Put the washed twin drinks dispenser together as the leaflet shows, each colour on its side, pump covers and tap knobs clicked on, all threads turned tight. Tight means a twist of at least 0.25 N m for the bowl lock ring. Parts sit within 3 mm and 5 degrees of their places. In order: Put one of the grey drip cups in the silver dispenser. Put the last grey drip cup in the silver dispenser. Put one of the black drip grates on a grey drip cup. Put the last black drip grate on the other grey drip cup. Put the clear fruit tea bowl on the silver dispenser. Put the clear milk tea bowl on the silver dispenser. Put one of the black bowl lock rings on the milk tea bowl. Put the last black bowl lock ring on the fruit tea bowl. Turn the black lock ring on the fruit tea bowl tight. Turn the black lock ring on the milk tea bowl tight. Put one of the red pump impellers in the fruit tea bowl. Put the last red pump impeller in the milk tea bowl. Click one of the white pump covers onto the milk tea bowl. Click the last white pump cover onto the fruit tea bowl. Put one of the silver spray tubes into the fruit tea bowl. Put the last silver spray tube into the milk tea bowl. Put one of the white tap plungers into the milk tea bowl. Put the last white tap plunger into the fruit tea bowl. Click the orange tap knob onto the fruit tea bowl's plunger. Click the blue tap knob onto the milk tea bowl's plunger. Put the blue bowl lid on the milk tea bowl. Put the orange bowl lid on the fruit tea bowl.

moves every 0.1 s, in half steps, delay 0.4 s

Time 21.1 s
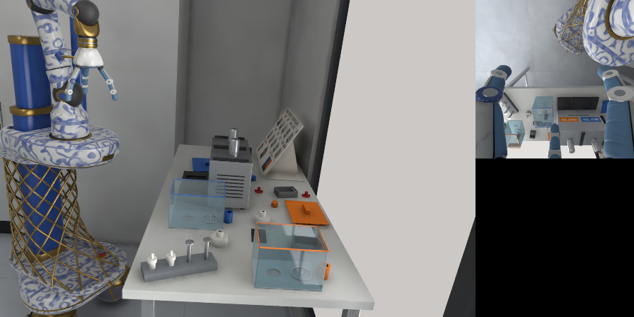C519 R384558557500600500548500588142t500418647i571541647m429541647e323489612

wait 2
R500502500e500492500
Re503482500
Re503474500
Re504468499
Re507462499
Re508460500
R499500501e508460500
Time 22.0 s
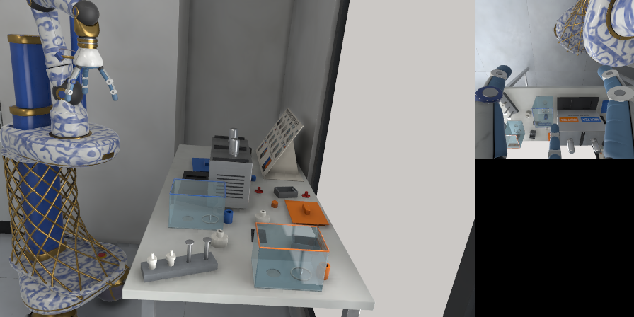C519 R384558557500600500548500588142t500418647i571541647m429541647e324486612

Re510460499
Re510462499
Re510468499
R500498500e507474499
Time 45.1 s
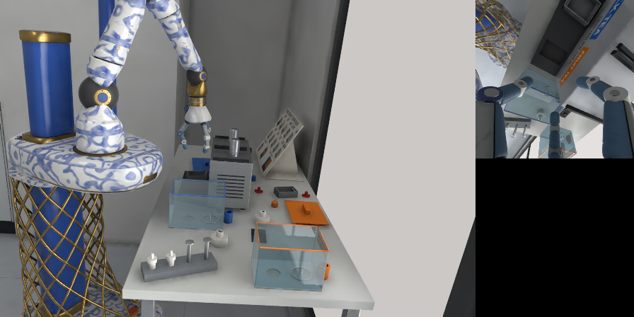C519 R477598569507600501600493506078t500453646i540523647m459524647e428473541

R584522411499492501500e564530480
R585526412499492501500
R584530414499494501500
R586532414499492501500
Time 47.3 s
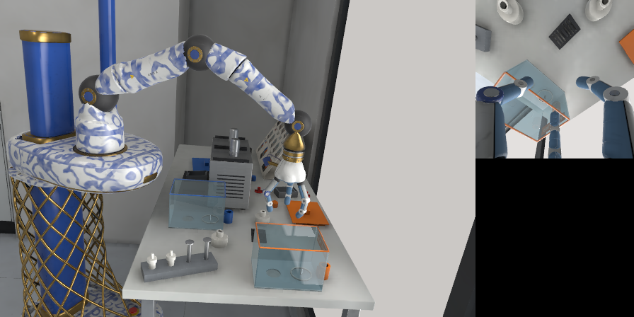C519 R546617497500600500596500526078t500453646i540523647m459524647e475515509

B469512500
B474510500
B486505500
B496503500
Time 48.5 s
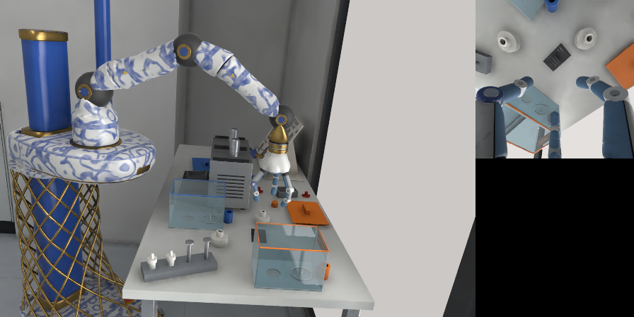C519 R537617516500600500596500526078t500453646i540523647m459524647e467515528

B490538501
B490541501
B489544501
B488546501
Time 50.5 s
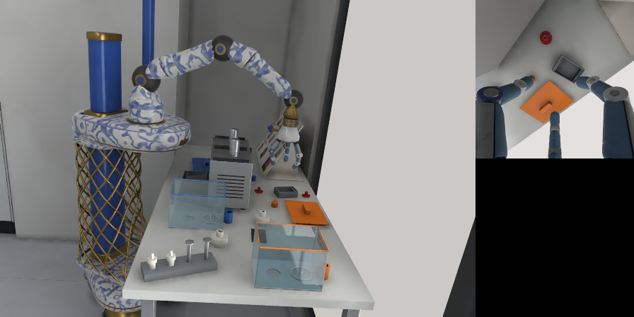C519 R559617603500600500596500528078t500453646i540523647m459524647e489515614

hold
hold
hold
R500508500
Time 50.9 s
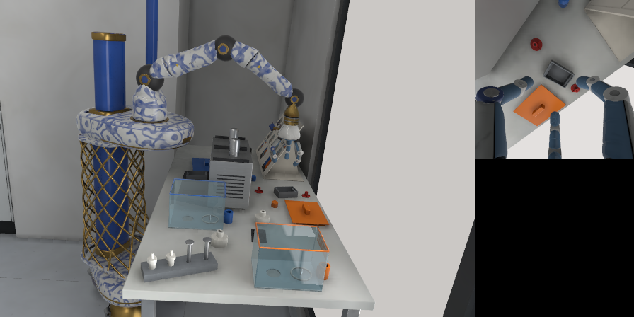C519 R561617610500600500596500528078t500453646i540523647m459524647e490515620

R503520500
R507540496500502500500
R509556494
R507556496500502500500
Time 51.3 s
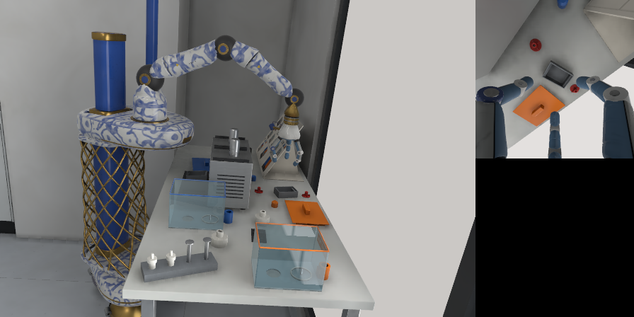C519 R561617610500600500596500528078t500453646i540523647m459524647e491516620

R504546496
R503530497
R501514499
hold
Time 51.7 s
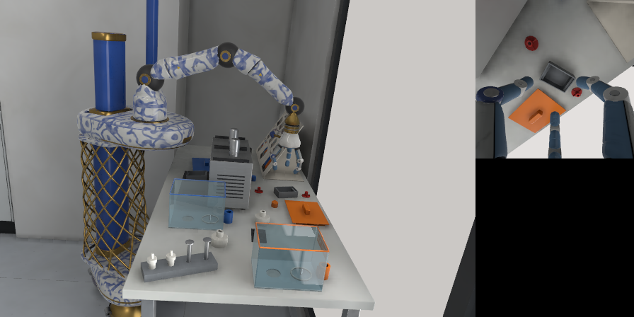C519 R563628609499600500596501527078t500453646i540523647m459524647e494524619

R500500500
hold
hold
hold
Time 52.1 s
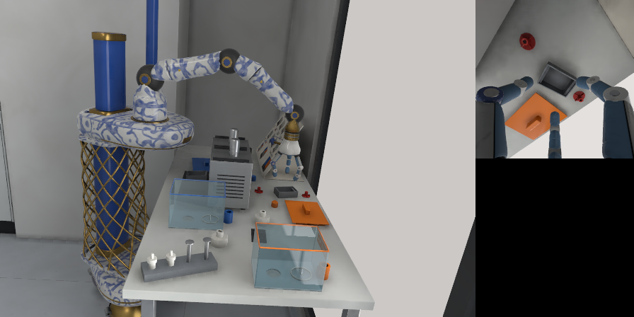C519 R563632609500600500596500527078t500453646i540523647m459524647e495527619

hold
R500510500500502500500
R500524497
R500544497500502497500
R499562496
R497562497
R499550499
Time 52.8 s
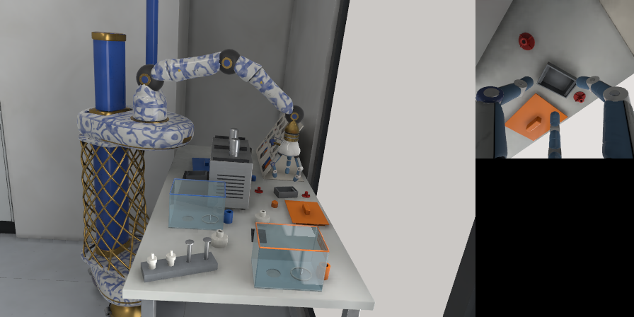C519 R563634608500600500597500526078t500453646i540523647m459524647e495529619

R500532500
R500516500
R500506500
hold
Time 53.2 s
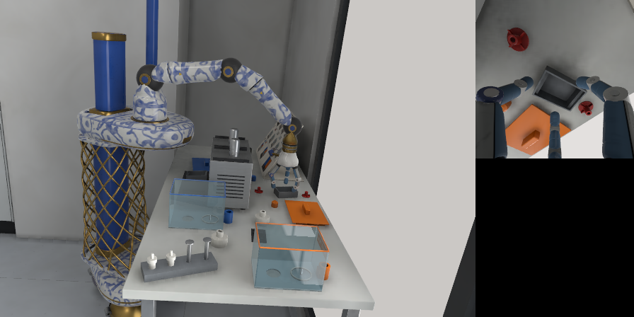C519 R563647608500600500597499525078t500453646i540523647m459524647e497537618

hold
Rt500503500i498499500m502498500
Rt500508500i493496500m507496500
Rt500505500i497498500m504498500
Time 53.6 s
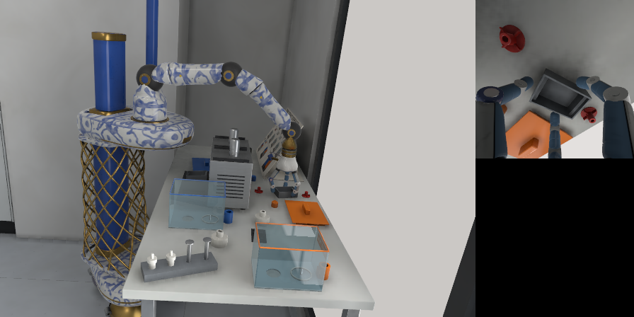C519 R563649608501600500597499525078t500453646i540523647m459524647e498539618

Rt500504500i494496499m506496499
Ri498499500m502499500
Rt500505500i496498500m505497500
Rt500502500i498499500m503499500
Rt500506499i491495498m510495498
Rt500511497i484491495m516491495
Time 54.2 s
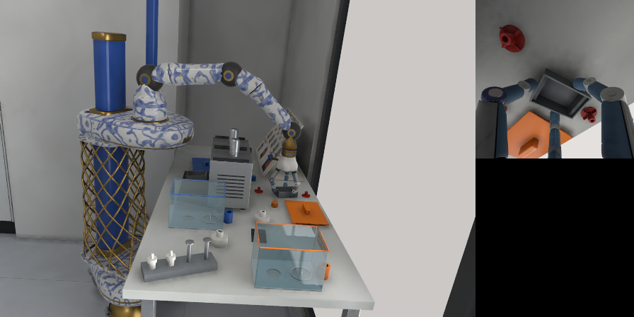C519 R563649608501600500597499525064t500460646i535520647m465520647e498539618

Rt500513496i482490494m518490494
Rt500512497
Ri483491495
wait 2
R500498500
R500492500
R499480499500502500500
R494466497
R487444493500502500500
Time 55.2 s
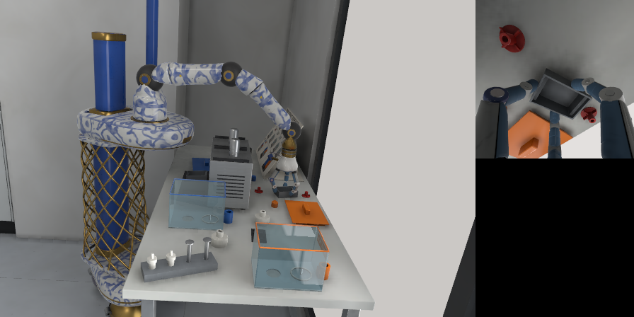C519 R563649608501600500597499525060t500462646i534519646m467519646e498539618

R479424487500504500500
R468406481500508500500
R458394477500512503500
R452388471500512503500
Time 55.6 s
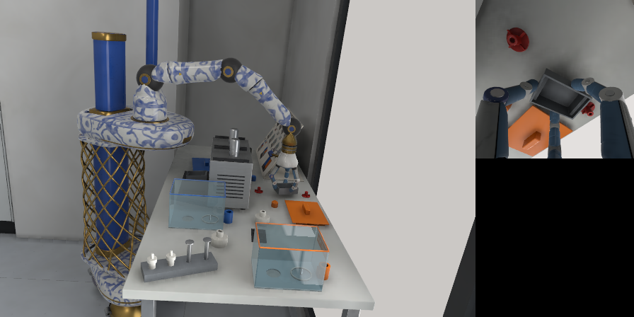C519 R562642607501600500597499524060t500462646i534519646m467519646e496532618

R450388468499512501500
R447390468499512501500
R447390468501512501500
R448392469501512501500
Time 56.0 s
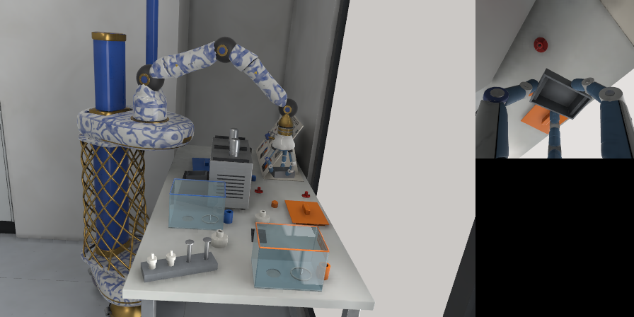C519 R554620602501600500599499517060t500462646i534519646m467519646e488512617

R450396468500514503500
R455408474500512503500i482492495m517492495
R464426477500508503500
R476450484500506503500
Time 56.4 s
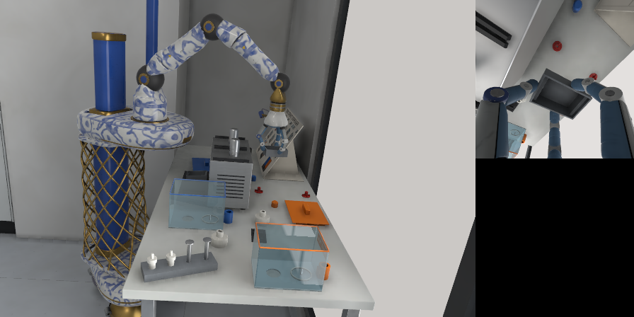C519 R542597595502600499600498508060t500462646i534519646m467519646e474494616

R489474491
R496490496
R499498499500500500500
hold
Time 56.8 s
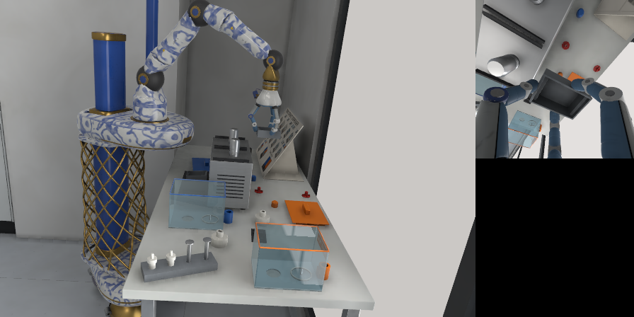C519 R534581590501600499600499501060t500463646i533519646m467519646e464485617

hold
B496500500
B485498500
B470496501
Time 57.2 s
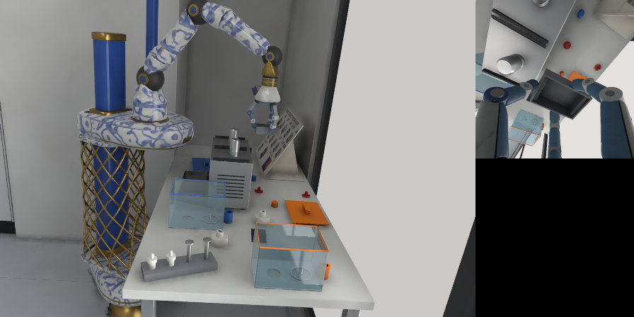C519 R534579590500600499600500501060t500463646i533519646m467519646e464485617

B456494501
B447493501
B445493500
Rm518493494 B449493500
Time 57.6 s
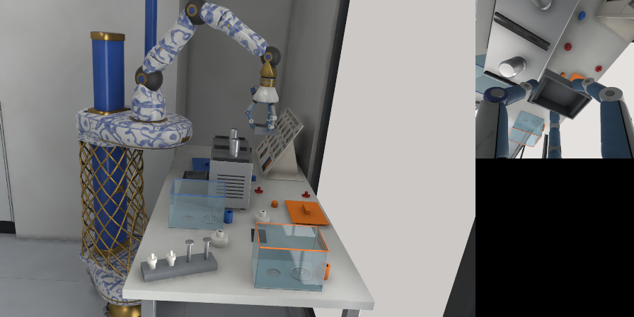C519 R528580592500600499600500501060t500463646i533519646m467519646e458485620

B456494501
B469496501
B484498500
hold
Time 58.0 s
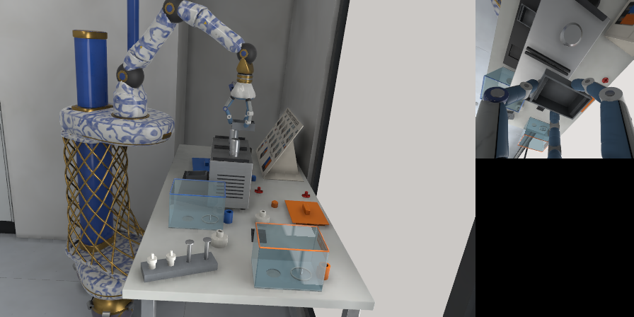C519 R506579601500600499600500501060t500463646i533519646m467519646e436485628

hold
hold
hold
hold
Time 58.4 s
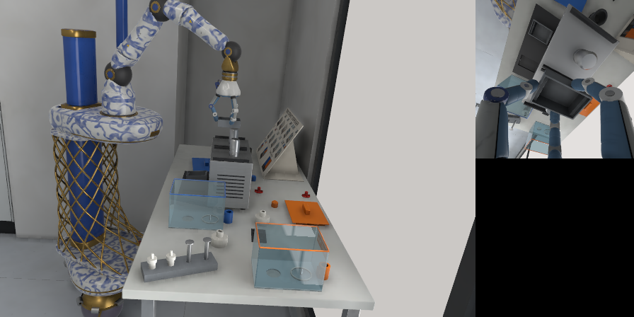C519 R498579604501600499600499501060t500463646i534519646m467519646e428485631

hold
R489500497
R472502494
R448508486500498500500
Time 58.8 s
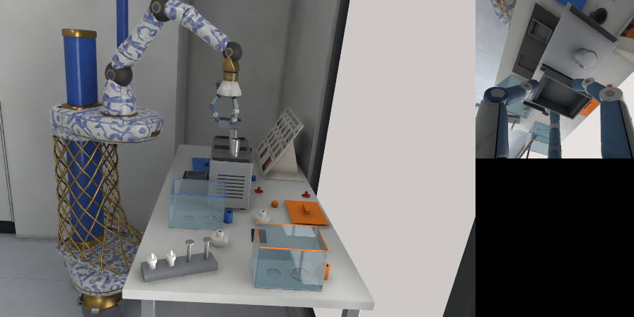C519 R498579604500600499600500501060t500463646i534519646m467519646e428485631

R425520477i482493495
R406532466
R399544459
R406562454
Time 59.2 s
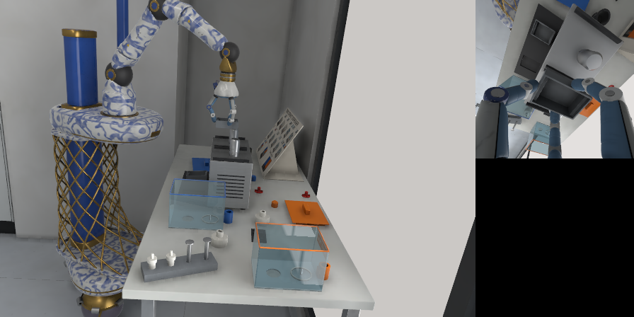C519 R492581602500600499600500502060t500463646i534519646m467519646e424483631

R422578456
R448594464
R469610471
R492618477
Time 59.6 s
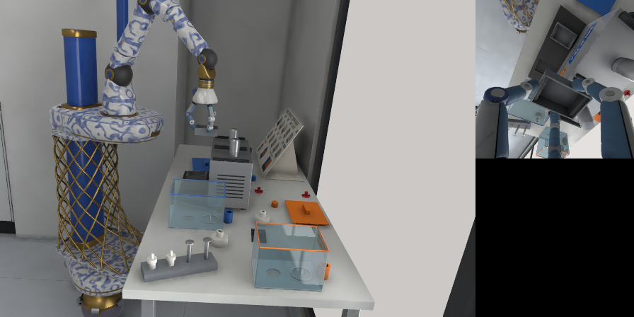C519 R472591593501600499600499502060t500463646i533520646m467520646e417479628

R507618482
R514614486
R516600490
R514574495
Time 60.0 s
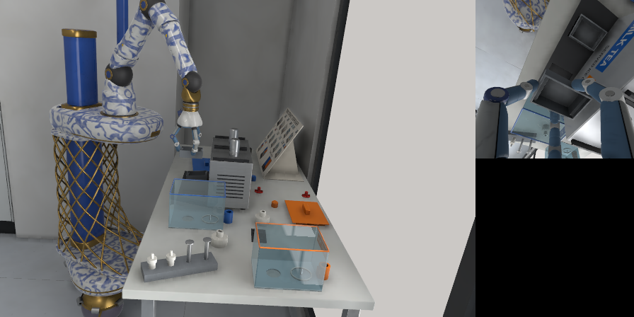C519 R464614586500600500600500502060t500463646i533520646m467520646e424488617

R513550496
R510528499
R507512499
R504504499500500500500
